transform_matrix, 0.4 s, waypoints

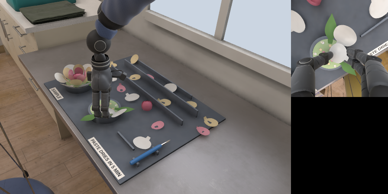R 384 -416 60, -3 -2 -100, -87 -48 3, 37, tips 0 -30 176, 15 30 178, -15 28 177. Base. Camera -132 -900 634, 69 41 -60, 53 -85 3
matrix: 0.484 -0.875 -0.029 0.384 -0.875 -0.483 -0.018 -0.416 0.002 0.034 -0.999 0.060; gripper: 0.037; thumb: 0.000 -0.030 0.176; index: 0.015 0.030 0.178; middle: -0.015 0.028 0.177
base: 0.000 0.000 0.000

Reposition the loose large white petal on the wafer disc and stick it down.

matrix: 0.485 -0.874 -0.028 0.384 -0.875 -0.484 -0.020 -0.416 0.004 0.034 -0.999 0.064; gripper: 0.032; thumb: 0.000 -0.027 0.176; index: 0.015 0.027 0.177; middle: -0.015 0.026 0.177
